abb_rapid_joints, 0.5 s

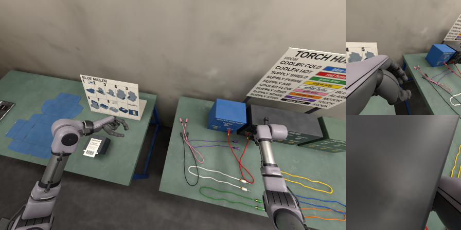R joints 11 29 74 21 -82 98, 459 -509 61, 21 47 -86, -16 -85 -50, 22, tips 15 29 124, 22 66 126, 5 66 125, -11 41 64, -27 37 58. L joints 0 42 122 77 -74 27, 422 243 279, -29 -63 -72, -95 27 14, 23, tips 15 -28 124, 22 -66 125, 5 -66 125, -11 -40 66, -27 -38 59. Torso joints 631. Base. Head 0 64. Camera 222 0 873, 44 0 -90, 0 -100 0
T_ROB_R: MoveAbsJ [10.6,29.2,74.4,21.3,-81.9,97.7], vmax, fine, tool0;
T_ROB_R: g_MoveTo 22.2;
T_ROB_R: Set_thumb [15.0,28.7,124.5];
T_ROB_R: Set_index [22.1,65.9,125.6];
T_ROB_R: Set_middle [5.0,65.8,125.4];
T_ROB_R: Set_ring [-11.4,40.9,64.4];
T_ROB_R: Set_little [-27.0,37.0,58.1];
T_ROB_L: MoveAbsJ [-0.1,42.3,122.3,77.0,-74.2,27.3], vmax, fine, tool0;
T_ROB_L: g_MoveTo 22.8;
T_ROB_L: Set_thumb [15.0,-27.8,124.4];
T_ROB_L: Set_index [22.1,-65.6,125.5];
T_ROB_L: Set_middle [5.0,-65.7,125.4];
T_ROB_L: Set_ring [-11.3,-40.0,66.1];
T_ROB_L: Set_little [-27.1,-37.7,59.2];
Set_torso [631.3];
Set_base [0.0,0.0,0.0];
Set_head [0.0,63.9];

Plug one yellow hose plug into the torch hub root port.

T_ROB_R: MoveAbsJ [-3.0,32.7,96.2,20.8,-86.5,93.4], vmax, fine, tool0;
T_ROB_R: g_MoveTo 22.9;
T_ROB_R: Set_thumb [15.0,28.3,124.3];
T_ROB_R: Set_index [21.9,66.2,125.2];
T_ROB_R: Set_middle [5.0,66.6,124.9];
T_ROB_R: Set_ring [-11.5,39.8,65.7];
T_ROB_R: Set_little [-27.3,37.4,59.4];
T_ROB_L: MoveAbsJ [0.0,42.2,122.3,77.0,-74.2,27.3], vmax, fine, tool0;
T_ROB_L: g_MoveTo 23.1;
T_ROB_L: Set_thumb [14.9,-27.5,124.4];
T_ROB_L: Set_index [22.5,-65.6,125.5];
T_ROB_L: Set_middle [5.0,-65.8,125.4];
T_ROB_L: Set_ring [-11.4,-40.0,65.6];
T_ROB_L: Set_little [-27.4,-37.8,59.0];
Set_base [-0.2,0.1,0.0];
Set_head [0.1,63.9];
